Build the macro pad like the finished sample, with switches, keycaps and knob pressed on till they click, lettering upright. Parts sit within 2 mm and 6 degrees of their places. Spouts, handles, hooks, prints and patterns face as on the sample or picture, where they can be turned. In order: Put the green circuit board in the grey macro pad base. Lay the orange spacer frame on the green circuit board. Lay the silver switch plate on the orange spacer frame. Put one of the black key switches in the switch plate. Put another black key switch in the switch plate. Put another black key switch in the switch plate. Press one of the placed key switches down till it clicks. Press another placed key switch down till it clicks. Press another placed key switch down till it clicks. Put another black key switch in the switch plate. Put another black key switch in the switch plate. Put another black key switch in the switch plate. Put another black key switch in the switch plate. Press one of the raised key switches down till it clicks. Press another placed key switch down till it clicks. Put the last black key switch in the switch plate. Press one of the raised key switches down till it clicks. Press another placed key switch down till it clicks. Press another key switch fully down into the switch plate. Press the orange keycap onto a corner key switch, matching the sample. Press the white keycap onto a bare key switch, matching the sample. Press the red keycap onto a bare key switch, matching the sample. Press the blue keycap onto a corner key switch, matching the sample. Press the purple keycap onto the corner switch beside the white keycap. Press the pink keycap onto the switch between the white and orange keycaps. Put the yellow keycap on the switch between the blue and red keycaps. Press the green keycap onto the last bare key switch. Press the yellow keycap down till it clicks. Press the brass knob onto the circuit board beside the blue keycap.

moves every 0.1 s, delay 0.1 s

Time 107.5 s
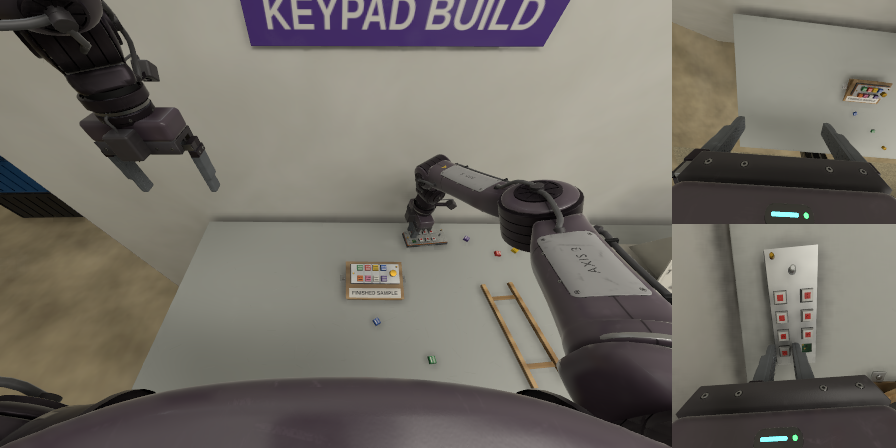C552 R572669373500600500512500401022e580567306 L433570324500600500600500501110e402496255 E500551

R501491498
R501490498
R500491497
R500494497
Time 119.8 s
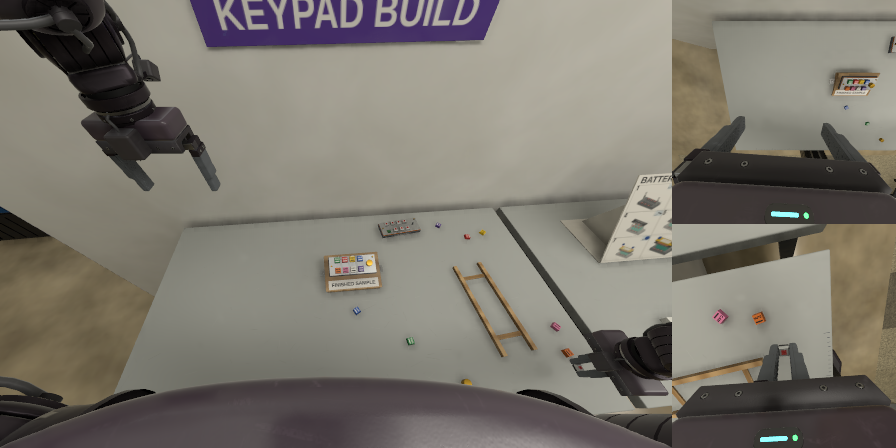C552 R647661271500600500501500400015e629554208 L433570325500600500600500501110e402496257 E500551

R464499539500498500500e510502533
R464499539500498500500e509503536
R464499538500498500500
R464499538
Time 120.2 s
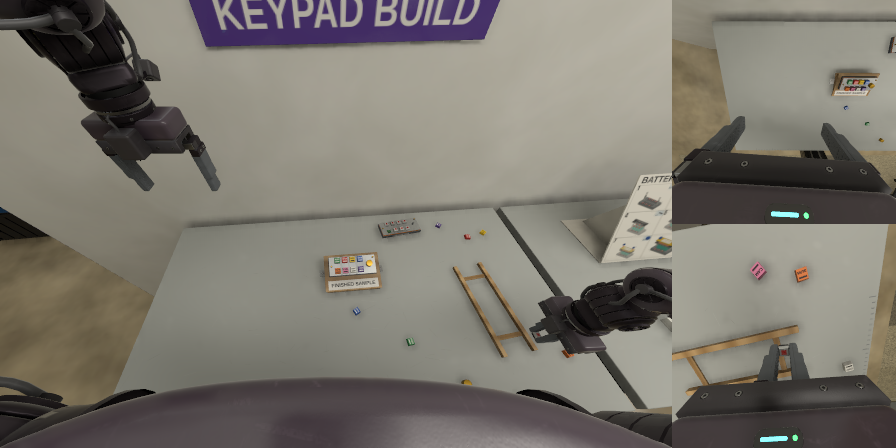C552 R631661288501600500505500400015e632555221 L433570325500600500600500501110e401496256 E500551

R464499538500498501500
R464499539
R464499539501498500500
R464499539
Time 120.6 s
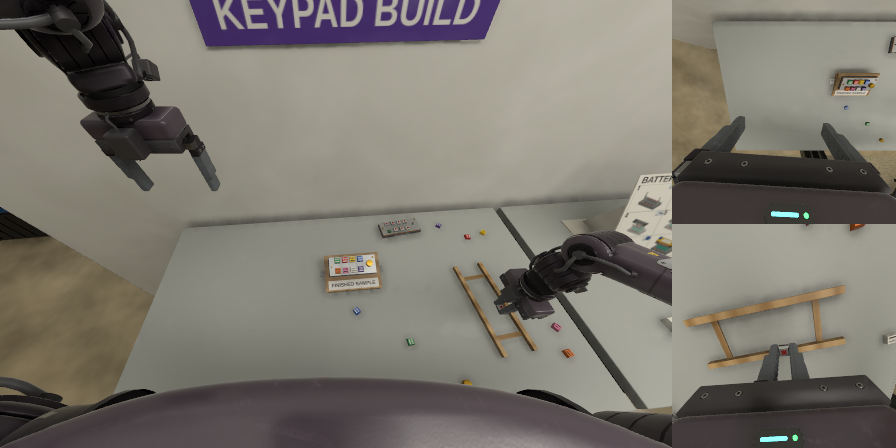C552 R615661306500600499507499400015e634555242 L433570325500600500600500501110e402496256 E500551

R465499539500498500500e488498553
R465499539500498500500e484497552
R464499539501498500500e480499551
R464499539501498500500
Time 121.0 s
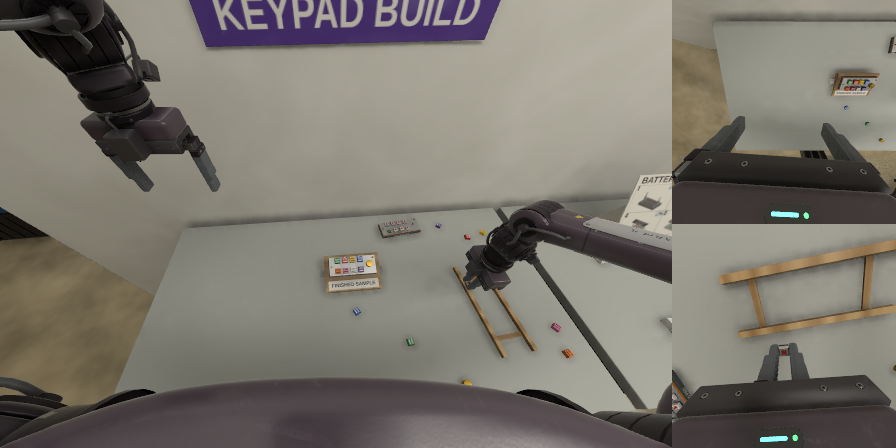C552 R599661323500600500510499401015e629554263 L433570325500600500600500501110e401496256 E500551

R464498539500498500500
R464498538500498500500
R465499538501498500500
R465499538501498500500
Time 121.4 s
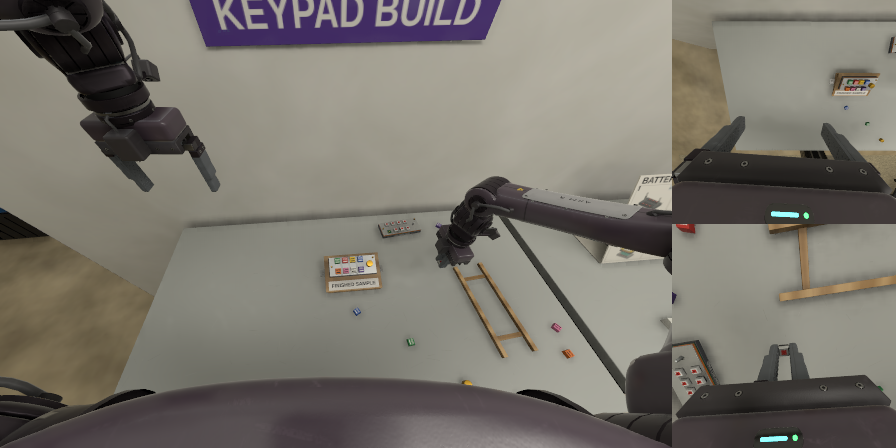C552 R583661341500600499513499401015e617555283 L433570325500600500600500501110e402496255 E500551

R465499538500498500500
R465499539500498500500
R465499539501498500500e451506533
R465500538501498500500e446506529
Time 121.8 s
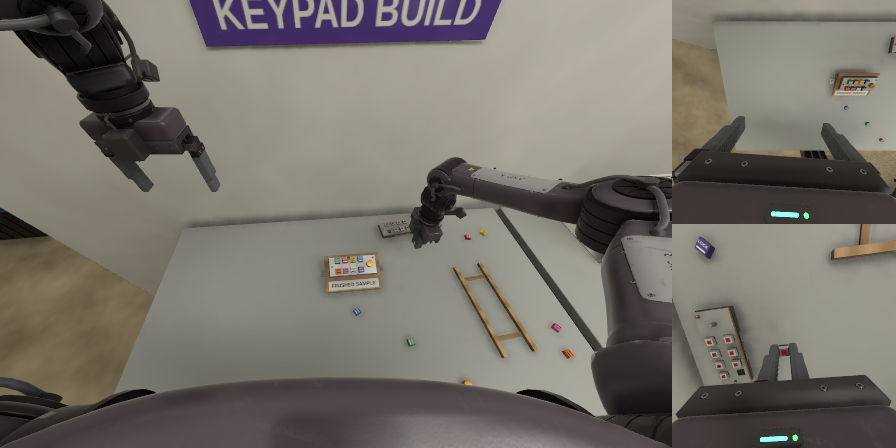C552 R568661358500600499516499401015e601558298 L433570324500600500600500501110e402496255 E500551

R467501537
R472504531501498500500
R478507524
R488510513501499500500
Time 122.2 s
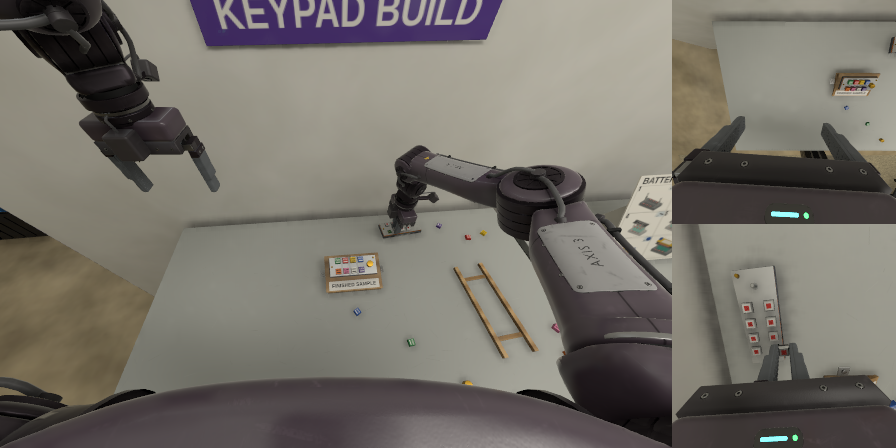C552 R554663373500600499519499402015e577561307 L434570324500600500600500501110e402496255 E500551

R497511503501499500500
R501507499
hold
hold
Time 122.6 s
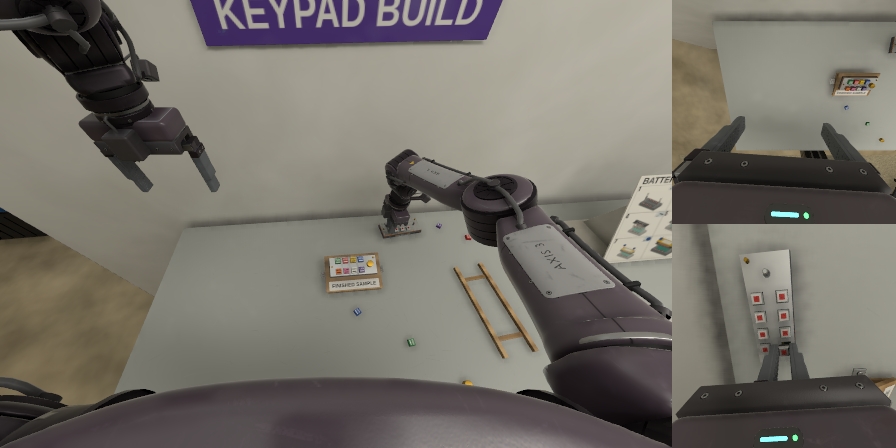C552 R552667376500600500520500402015e566567309 L433570324500600500600500501110e402496255 E500551

hold
R501499497
hold
R502499496
R503499495
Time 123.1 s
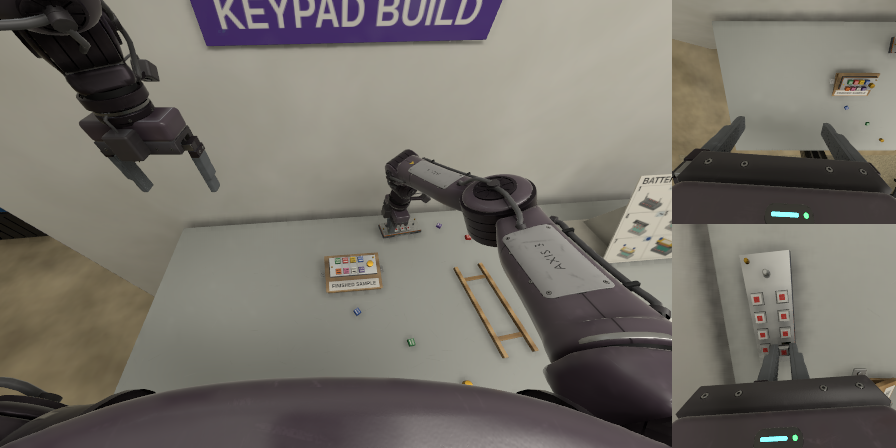C552 R552667376500600500520500402015e566567309 L434570324500600500600500501110e402496255 E500551

R503499495
hold
hold
hold
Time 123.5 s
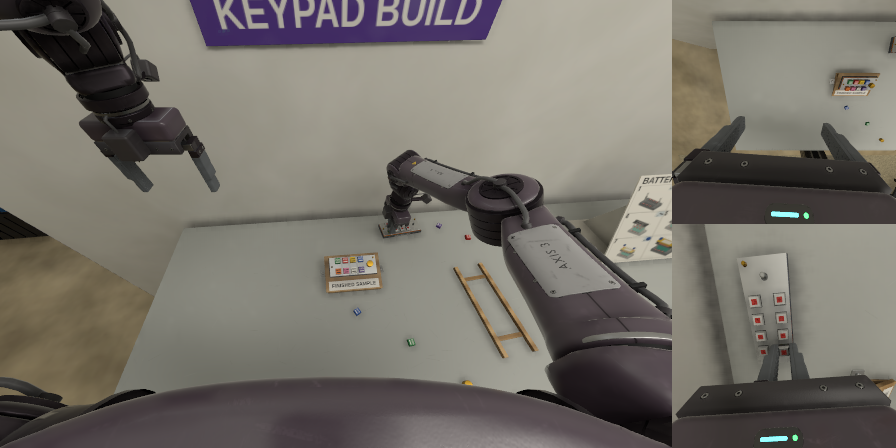C552 R552667376500600500520500402015e568566309 L433570324500600500600500501110e402496255 E500551

R499499496
R499500496500499500500
R500501497
R500502497
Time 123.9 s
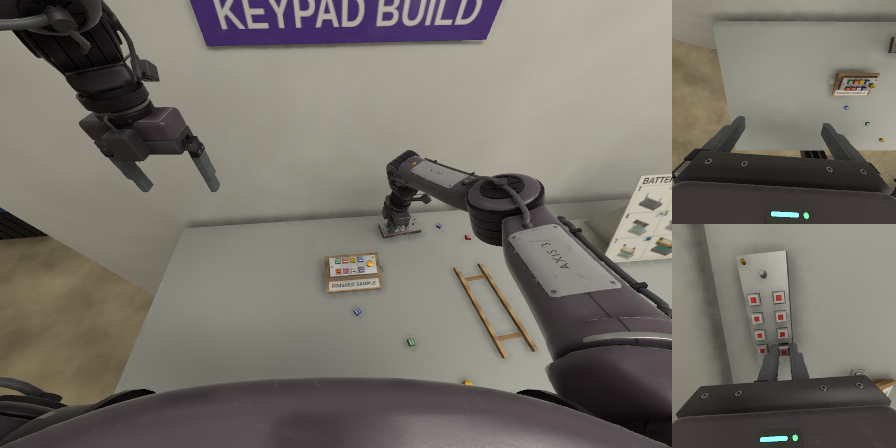C552 R552667375500600500521500402015e568566308 L433570324500600500600500501110e402496255 E500551

R500503497
R501504497
R501506497
R501509497
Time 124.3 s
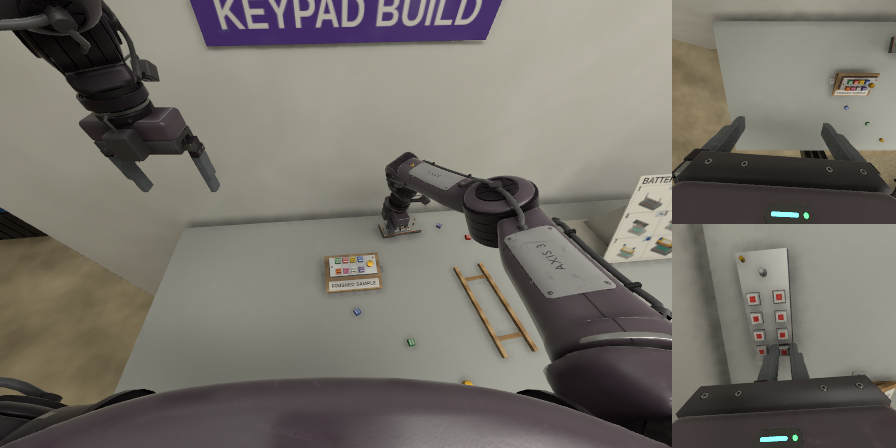C552 R552669376500600500521500402015e567567308 L433570324500600500600500501110e402496255 E500551

R501509497
hold
hold
R501504497
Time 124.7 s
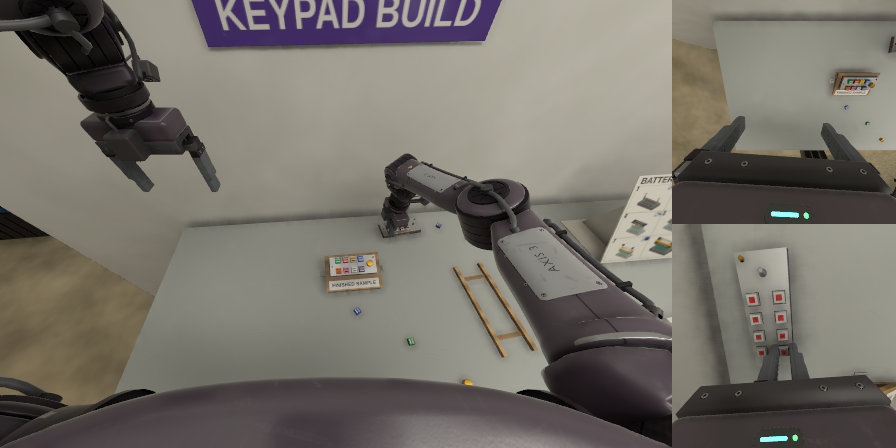C552 R552669377500600500521500402015e565569309 L434570325500600500600500501110e402496256 E500551

R501500497500500500510
R501499497500500500507
hold
hold
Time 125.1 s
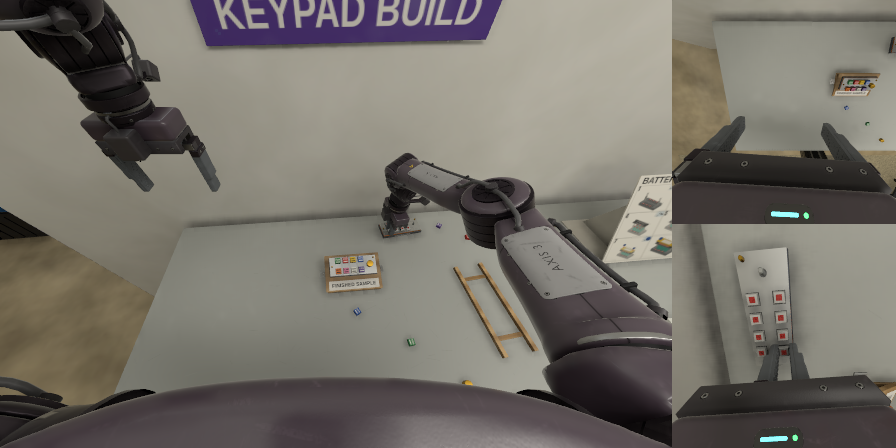C552 R552669375500600500521500402019e566568308 L433570325500600499600500501110e402496255 E500551

hold
R500494497
R501491497
R502490497
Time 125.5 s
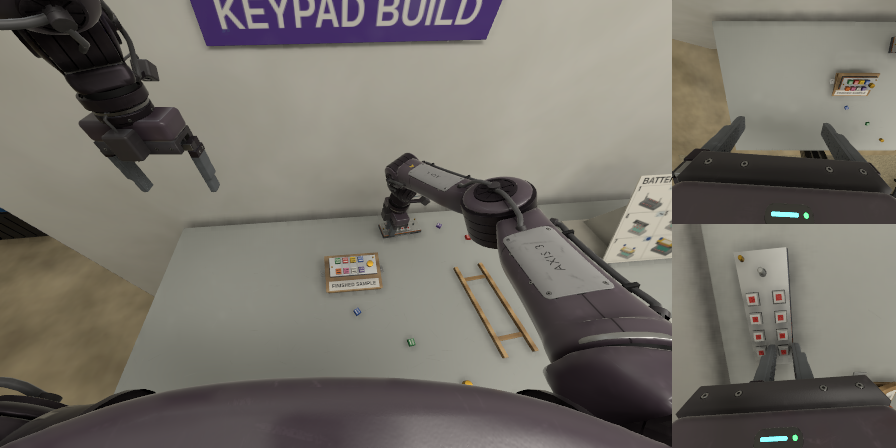C552 R552669375500600500521500402022e567567308 L433570324500600500600500501110e402496255 E500551

R501491497
hold
hold
R501499498500500500488
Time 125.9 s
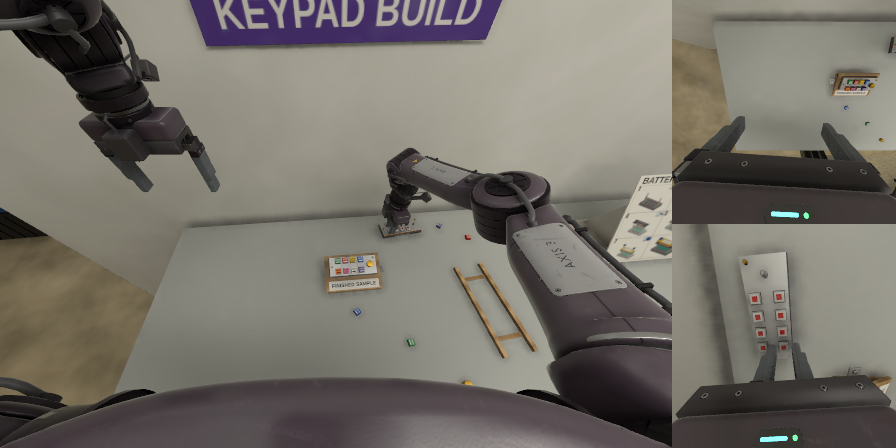C552 R552666375500600500521500402022e569565309 L433570324500600500600500501110e402496255 E500551

hold
hold
hold
hold
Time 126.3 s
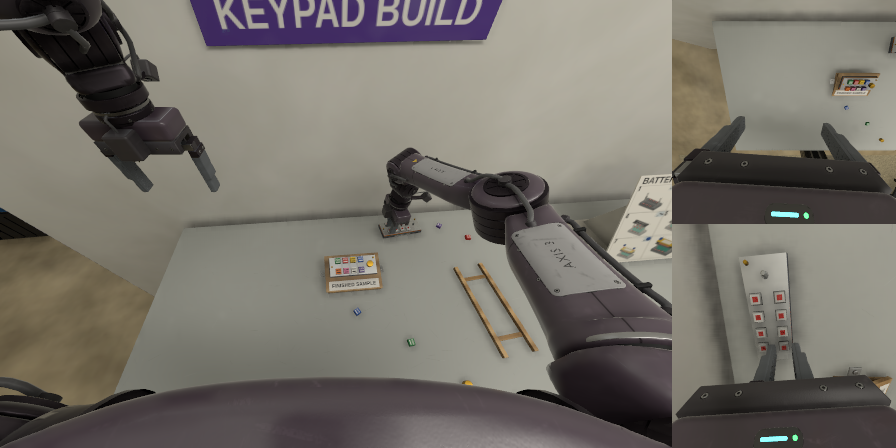C552 R552666375500600500521500402018e569565309 L433570324500600500600500501110e402496255 E500551

hold
hold
R501505497
R501511497
R500512497
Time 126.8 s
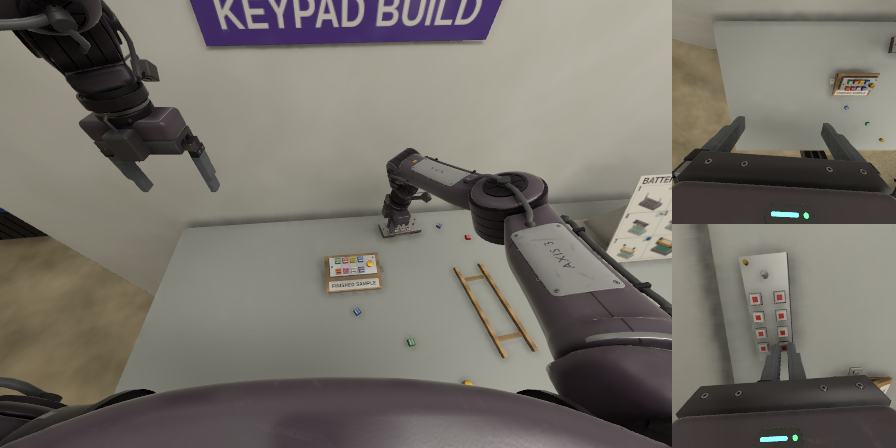C552 R552667375500600500521500402010e568566309 L433570324500600500600500501110e402496255 E500551

R500512497
R501513497
R501514497
R501515497
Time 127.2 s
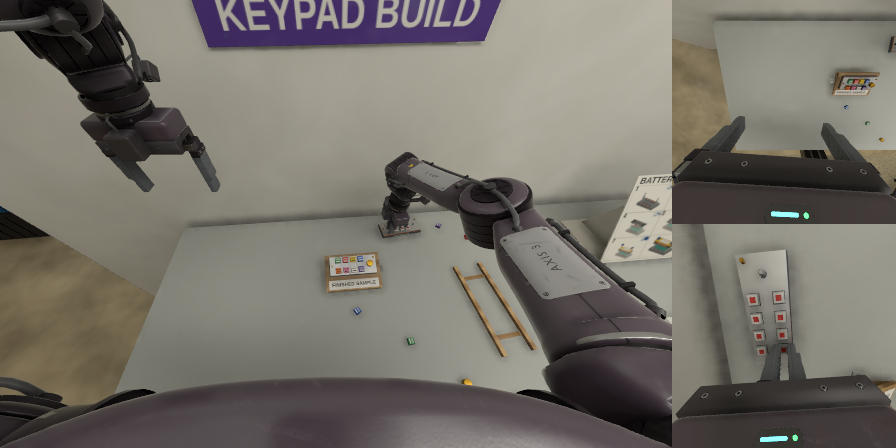C552 R552668377500600501521501402010e566568310 L434570325500600500600500501110e402496257 E500551

R501513497
R501501497
R502491498
R512489500
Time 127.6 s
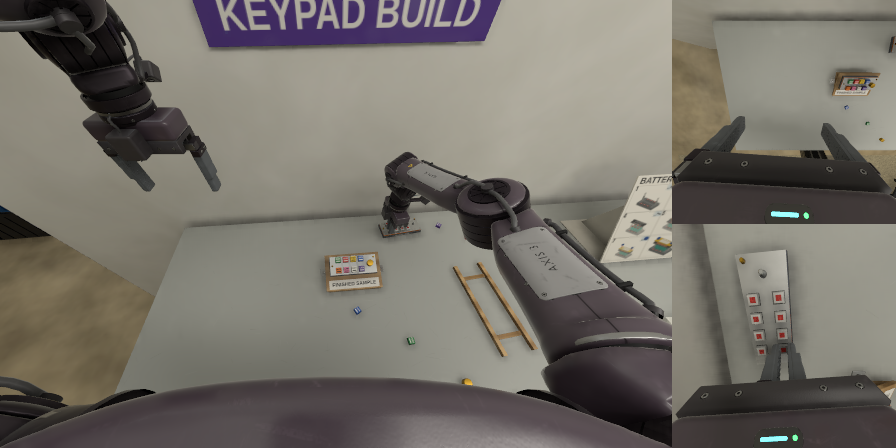C552 R552668376500600500521500402010e566568310 L434570325500600500600500501110e403496257 E500551

R520493500
R515503497
R506509497
R501510498
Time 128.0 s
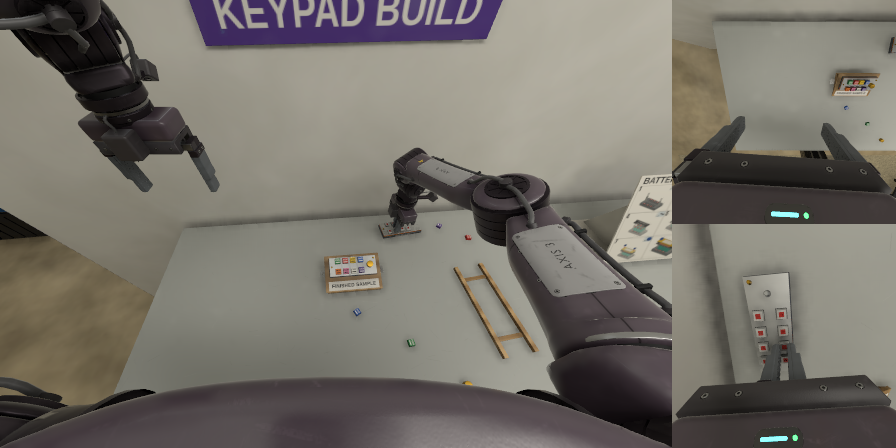C552 R557667376500600500521500402010e569566308 L433570324500600500600500501110e401496254 E500551

R500511498
R501513498
R501514498
R501515498
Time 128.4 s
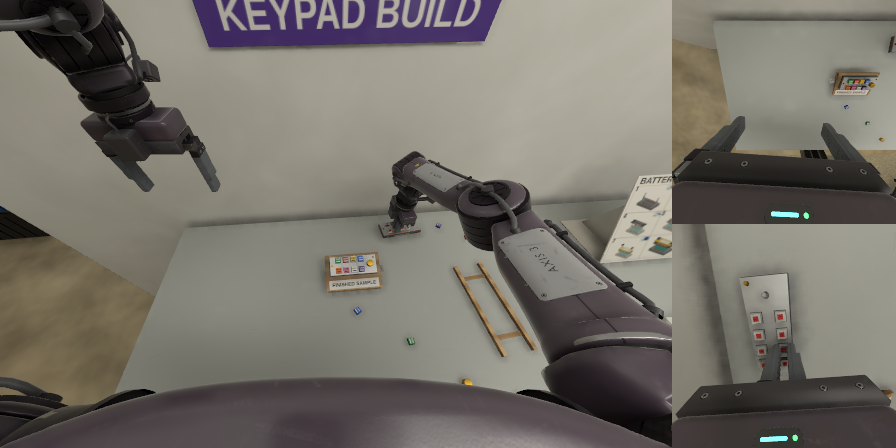C552 R558668378500600500521500402010e566569310 L434570325500600500600500501110e402496257 E500551

R501513498
R501502497
R503491498
R512489500
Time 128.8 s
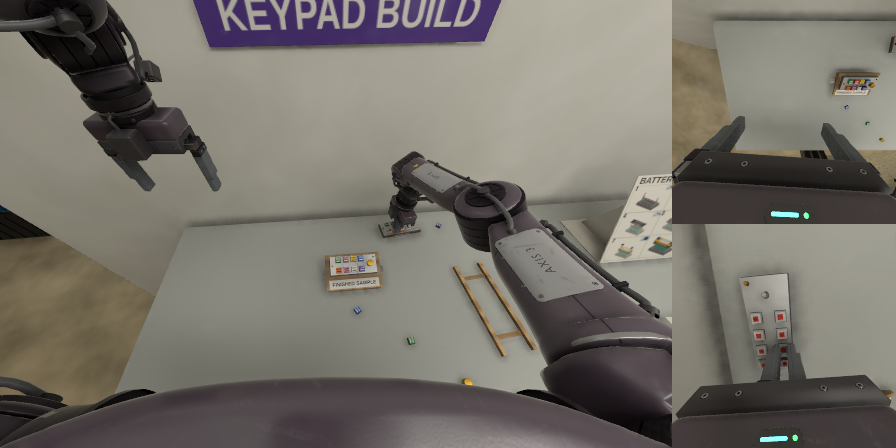C552 R558668378500600500521500402010e566569310 L434570326500600500600500501110e403496257 E500551

R520493500
R515502497
R505509496
R500510497500500500500
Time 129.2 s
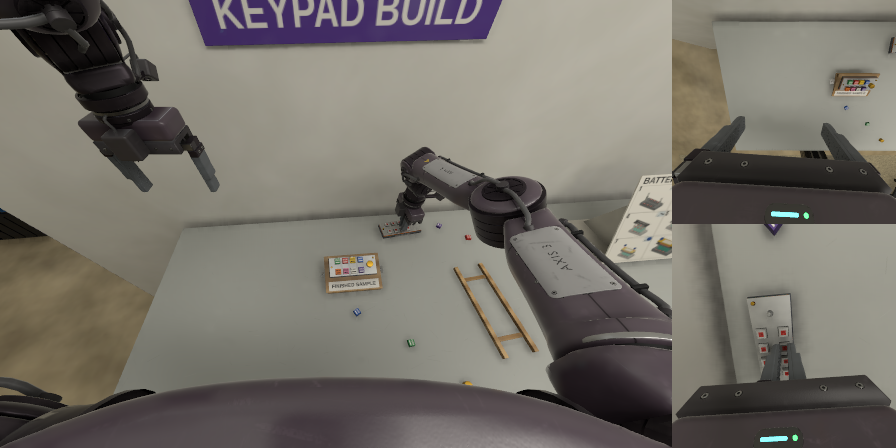C552 R564667378500600500521500402010e569568308 L433570324500600500600500501110e401496254 E500551

R499511497
R499512497
R499514497
hold
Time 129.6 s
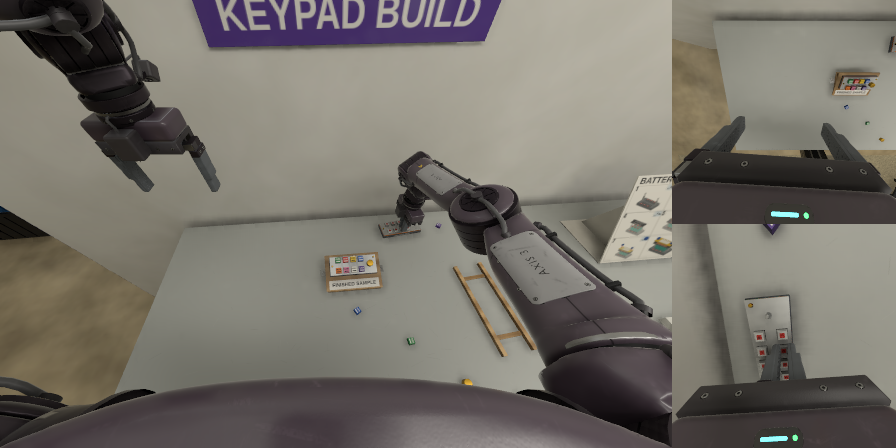C552 R564668380500600500521500402010e564572309 L434570325500600500600500501110e402496257 E500551

R499513497
R500502497
R499491497
R499488497
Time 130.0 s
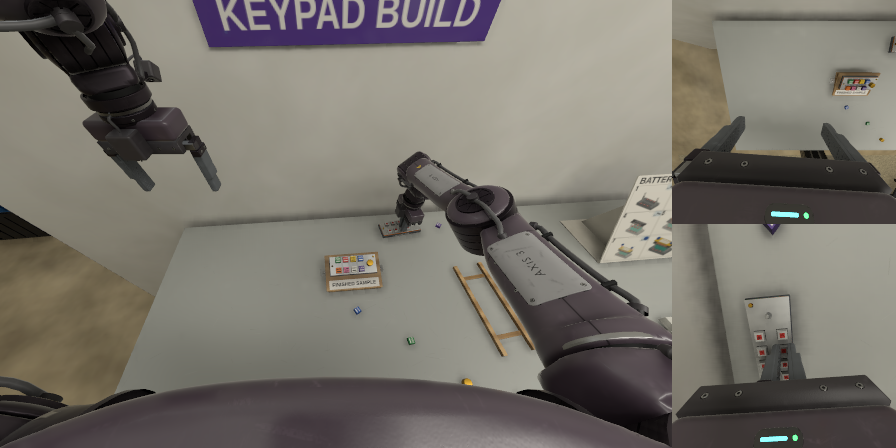C552 R564668379500600500521500402010e564571309 L434570325500600500600500501110e403496257 E500551

hold
hold
hold
hold
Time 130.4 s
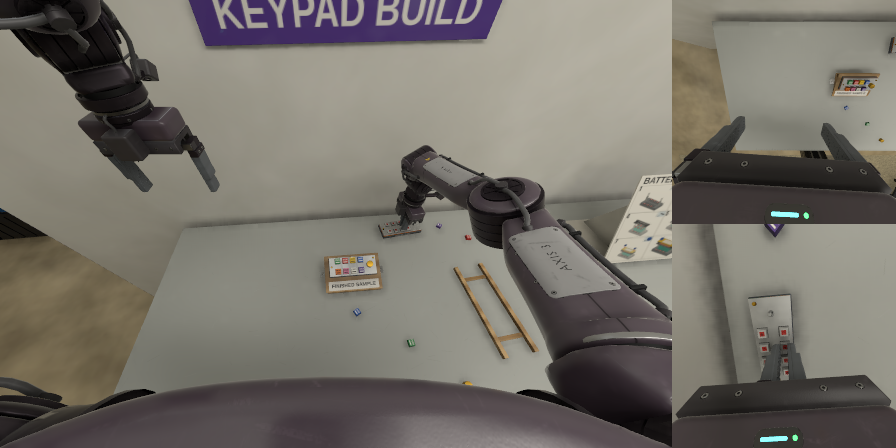C552 R563665378500600500521500402010e569567308 L433570324500600500600500501110e402496254 E500551

hold
hold
hold
R500499496
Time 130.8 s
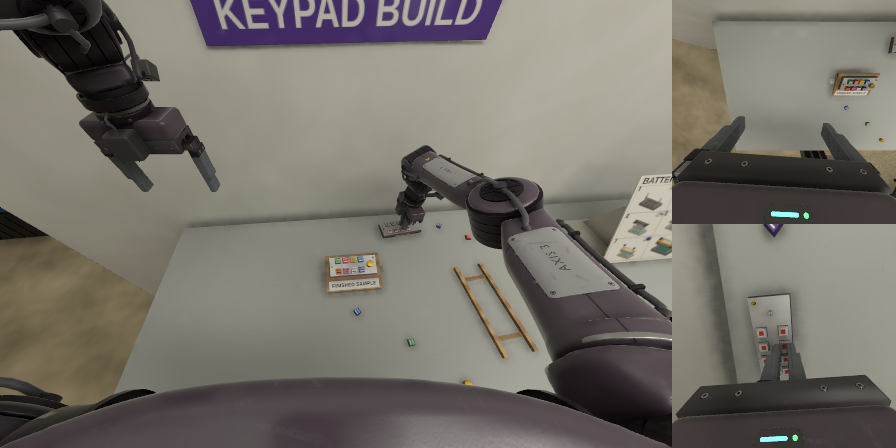C552 R564665378500600500521500402010e569568308 L433570324500600500600500501110e402496255 E500551

hold
hold
hold
R503493494500503500500
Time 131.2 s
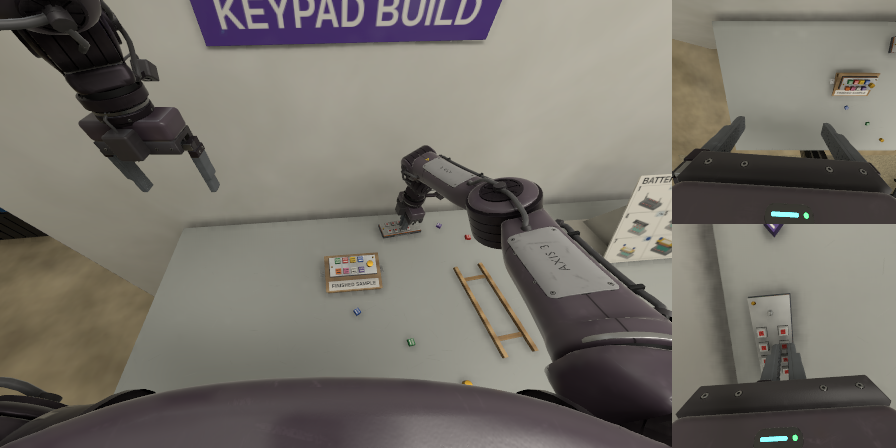C552 R563665378500600500521500402010e569568308 L433570324500600500600500501110e402496255 E500551

R507488489500507500521
R519491478500511500500
R529497467500514500500e555491483
R535498462500515500500e554492477
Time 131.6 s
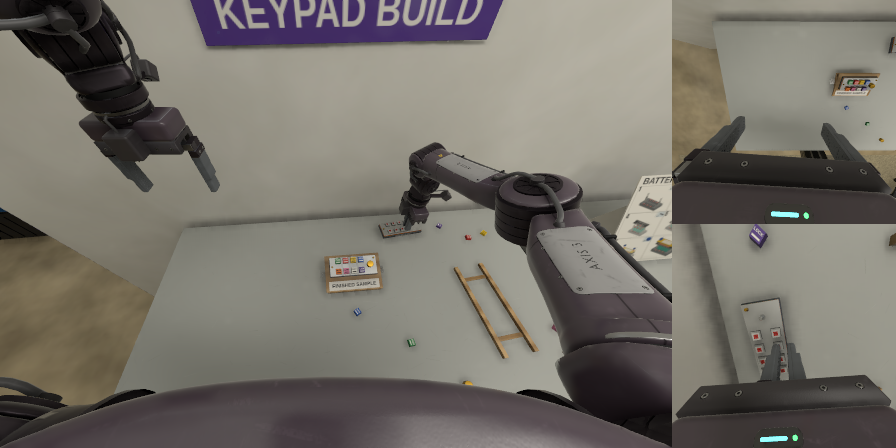C552 R567663373501600500511500401010e582564306 L434570324500600499600500501110e402496254 E500551

R535499460500515501500e549496474
R534499461500515501500
R534500461499514500500
R533499461499514500500
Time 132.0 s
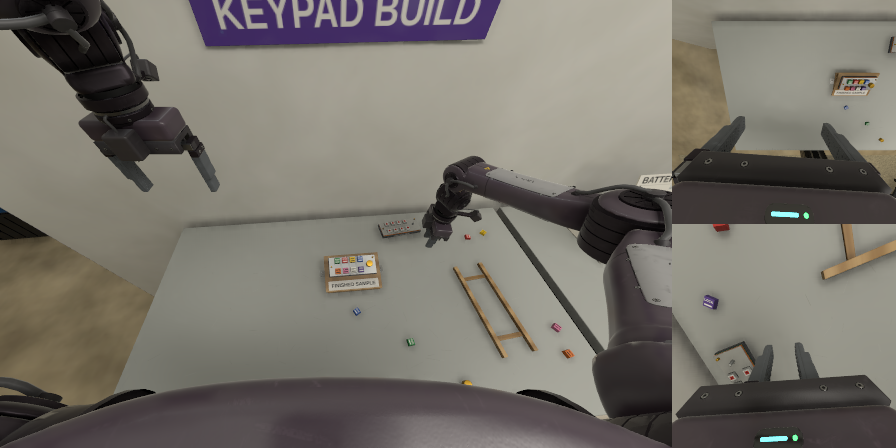C552 R582662358500600500488500401031e605561294 L433570324500600500600500501110e401496255 E500551

R534500461500515500500
R535499461500515500500
R534499462500515500500
R534500462500515500500
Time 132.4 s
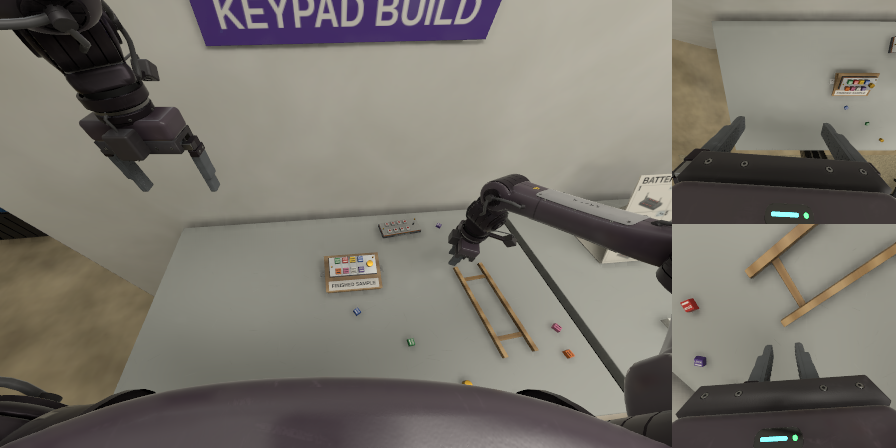C552 R598662341500600500465500406031e621560278 L433570324500600500600500501110e402496255 E500551

R534500461500515500500
R534499462500514500500
R534499462499514500500 L499500499
R534499462500515500500
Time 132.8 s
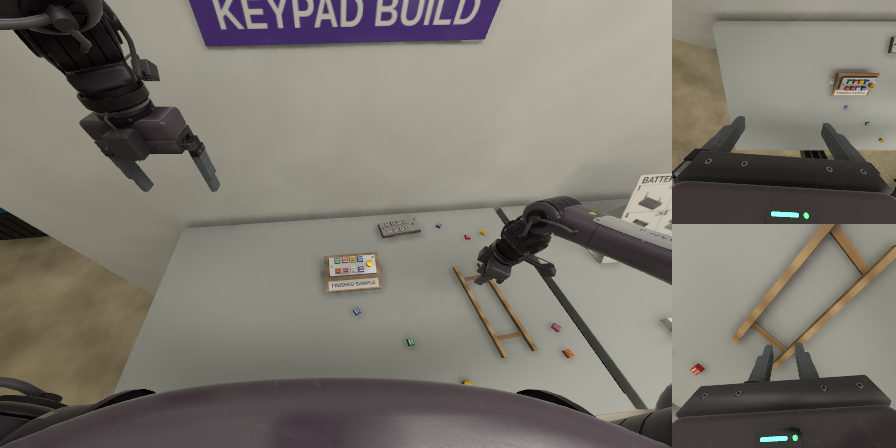C552 R614662325500600500445500417031e630558260 L433570325500600500600500501110e401496255 E500551

R534499462500515500500
R533499461500515500500
R533499462500515500500
R534499462500515500500
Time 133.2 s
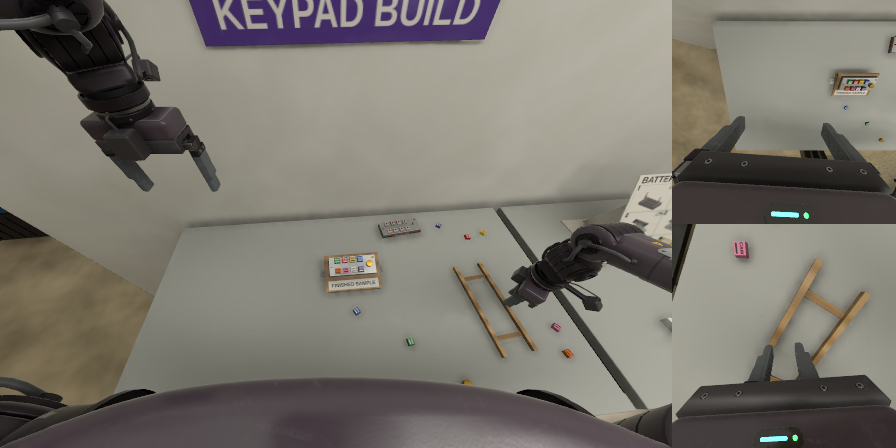C552 R630662308500600500427500432031e634555243 L433570325500600500600500501110e401496256 E500551

R534499462500514500500
R534499462500514500500
R533501462500515500500e498498476 Le501500503
R533504463500515500500
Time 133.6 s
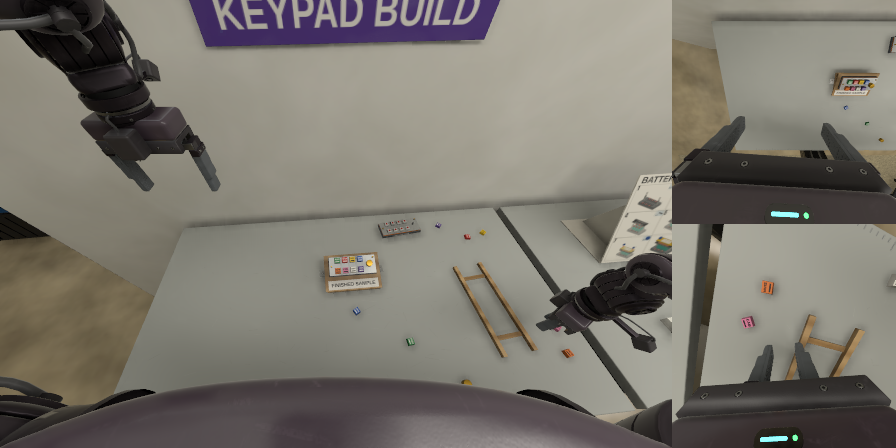C552 R645662292500600500414500450031e634552230 L433570325500600500600500501110e401496256 E500551

R530509466500514500500
R520517476499512499500
R509523489500508499500
R502522497500504500500
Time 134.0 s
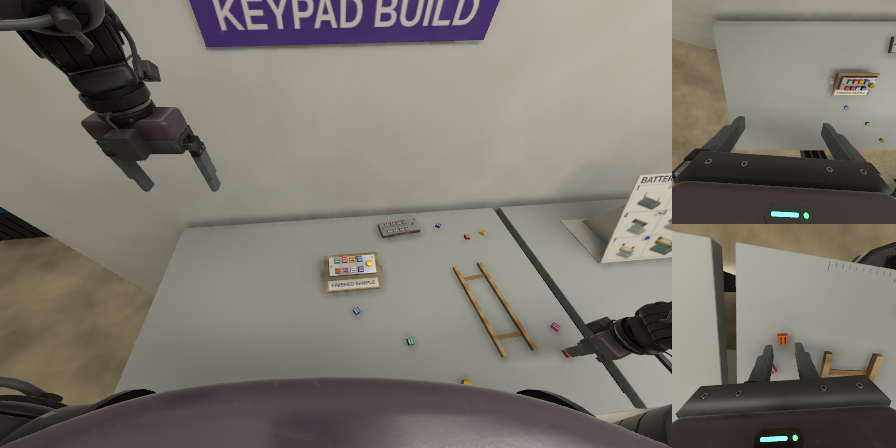C552 R658667278500600500405500470031e633551225 L433570325500600500600500501110e401496257 E500551

R500516499
R498507500
R498501498
hold
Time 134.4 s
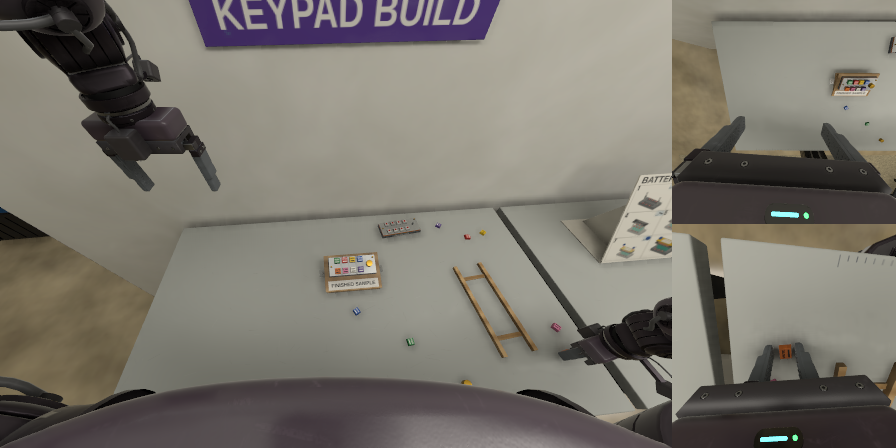C552 R659675277500600499404499473031e634553229 L433570325500600499600500501110e401496256 E500551

hold
hold
hold
R499499501
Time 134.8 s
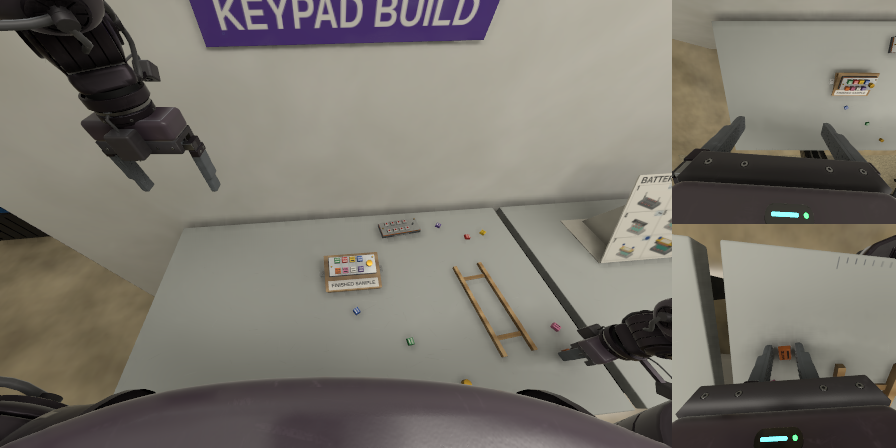C552 R659675277500600500404500473031e634553230 L433570325500600500600500501110e401496256 E500551

R498498501
R498498501
hold
hold
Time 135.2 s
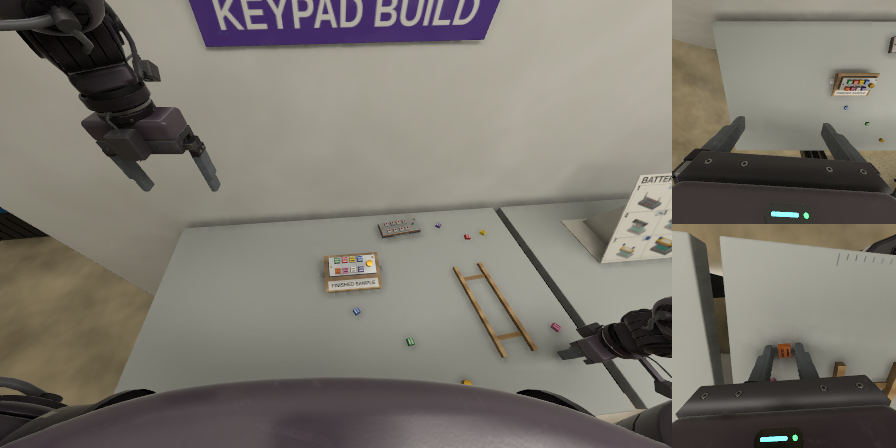C552 R659674278500600500404500473031e634553230 L433570325500600500600500501110e401496256 E500551

R499499499500500500469
hold
hold
hold
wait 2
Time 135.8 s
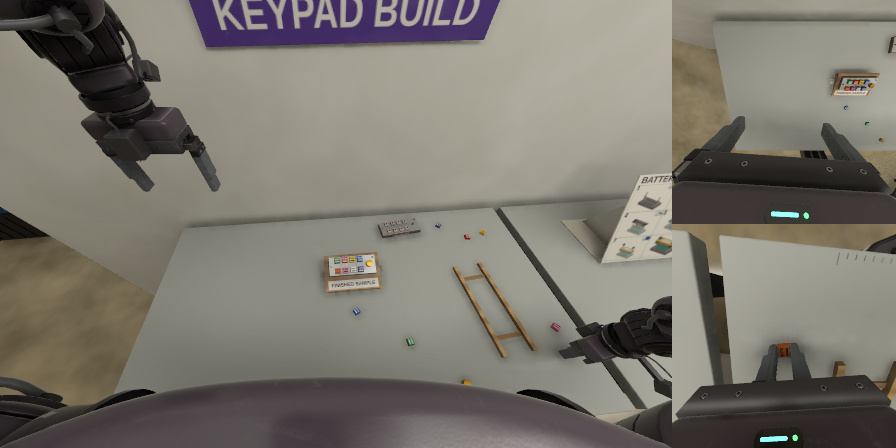C552 R658674278500600500404500473018e634553230 L433570325500600500600500501110e401496256 E500551

hold
R498492499501498500500
R497482501501495500500
R489475508500491500500
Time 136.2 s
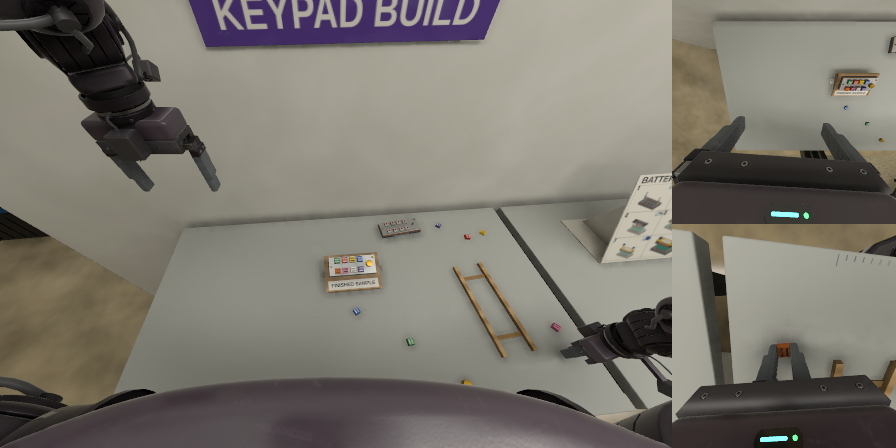C552 R658672278500600500404500471017e633552228 L433570325500600500600500501110e401496256 E500551

R479472517499488500500
R470478526500487500500
R464488532500486500500
R462496535500486500500
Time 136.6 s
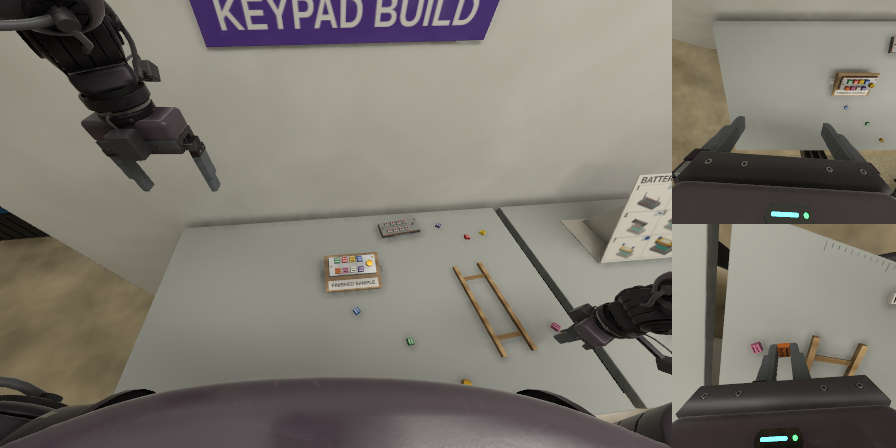C552 R648662287500600500411500454017e633551226 L433570325500600500600500501110e401496257 E500551

R461499535500486500500
R461499534500486500500
R461499534500487500500
R460499535500487500500
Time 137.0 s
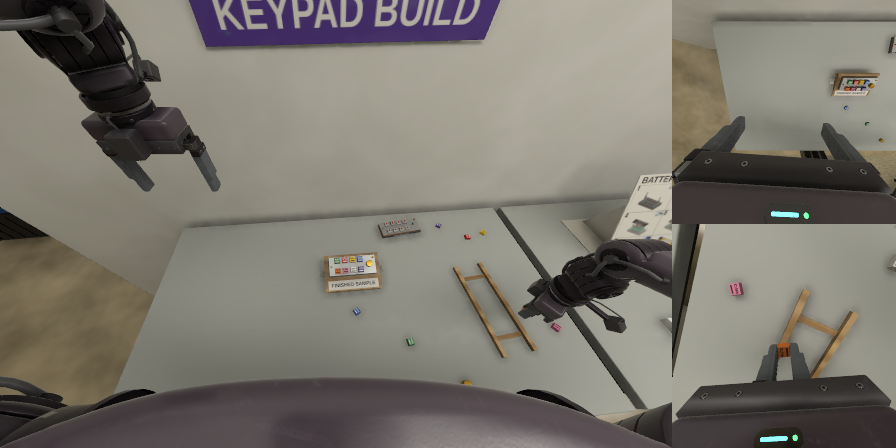C552 R631662303500600500424500436017e634554237 L433570325500600500600500501110e401496256 E500551

R461499534500486500500
R461499534501486500500e493505540
R461499535501486500500
R462498535500486500500
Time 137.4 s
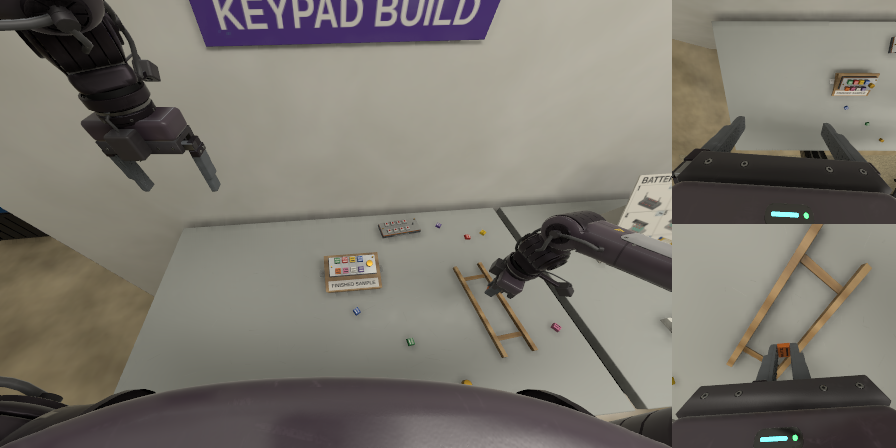C552 R614662319500600500439500421017e632557253 L433570325500600500600500501110e401496256 E500551

R461499533500486500500
R461499534500487500500
R461499534500487500500
R461499534501486500500
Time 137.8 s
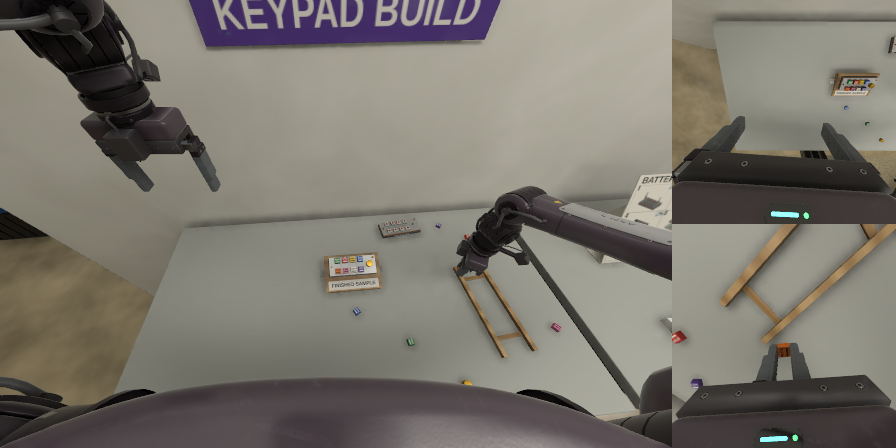C552 R597662334500600499457499410017e625559271 L433570325500600500600500501110e401496256 E500551

R461499534501486500500e470502540
R462499534500486500500
R462499534500486500500
R462499534501487500500
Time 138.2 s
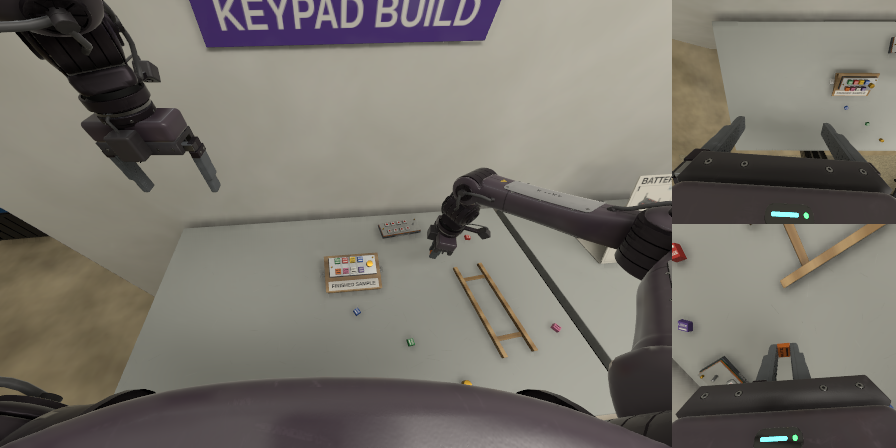C552 R580662349500600499478499402017e612561288 L433570325500600500600500501110e401496255 E500551

R461498535501487500500
R462499534501486500500
R463499533501486500500
R467501529500486500500
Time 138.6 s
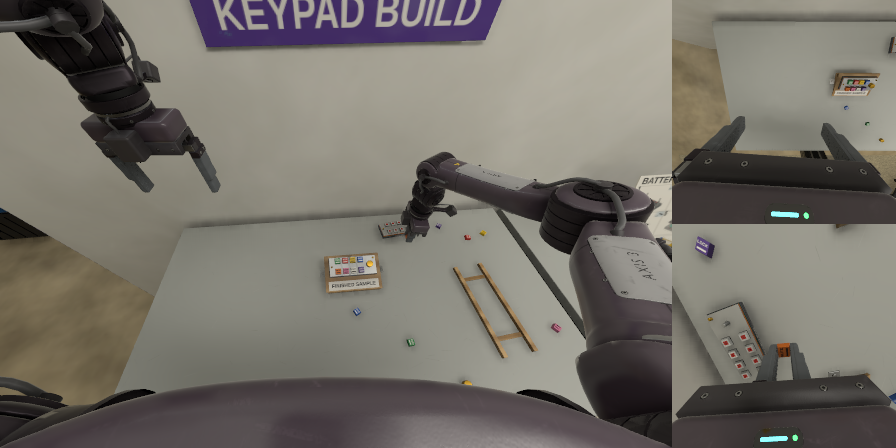C552 R563662365500600500499500400017e593563301 L434570324500600500600500501110e401496255 E500551

R473503524500486500500
R482505516501489500500
R490506509501492500500
R496505503501495500500
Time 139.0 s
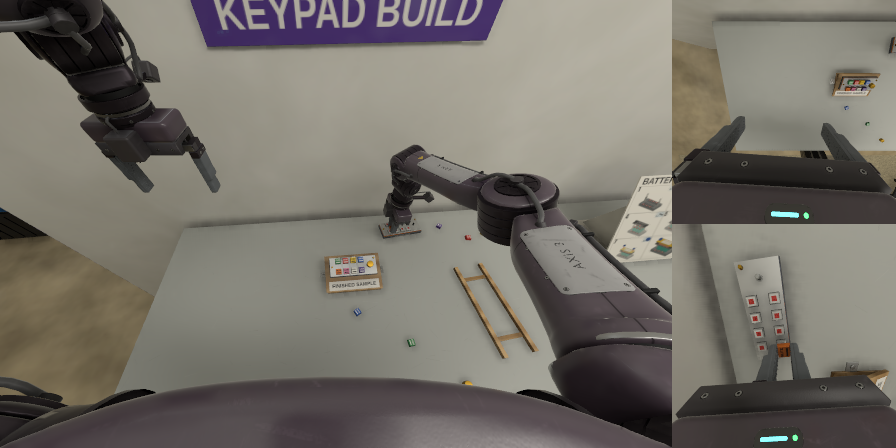C552 R552664375500600499518499402017e572565308 L434570324500600500600500501110e402496255 E500551

hold
hold
hold
hold
